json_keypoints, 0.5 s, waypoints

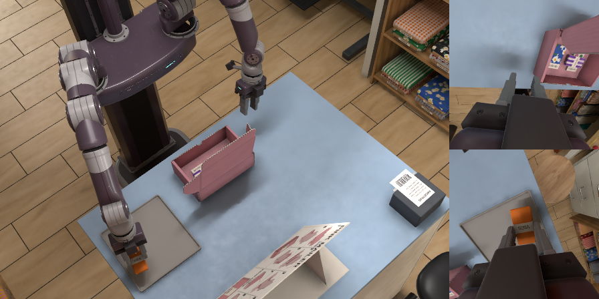R 579 -399 81, 16 -5 -99, -28 -96 1, 41. L 418 188 136, 9 -21 -97, -1 -98 21, 34. Base. Camera 1298 -513 1584, -46 31 -83, 63 77 -7
{"right": {"points": [559.4, -392.5, 199.2, 587.2, -369.8, 80.7, 570.3, -428.2, 81.2]}, "left": {"points": [407.2, 212.5, 253.3, 417.7, 161.1, 142.0, 418.1, 214.0, 130.8]}, "base": [0.0, 0.0, 0.000]}

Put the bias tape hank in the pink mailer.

{"right": {"points": [450.7, -243.5, 231.2, 474.3, -221.5, 112.9, 466.3, -271.7, 112.9]}, "left": {"points": [406.5, 213.5, 253.3, 417.2, 162.1, 142.0, 417.6, 214.9, 130.8]}, "base": [0.0, -0.2, 0.000]}
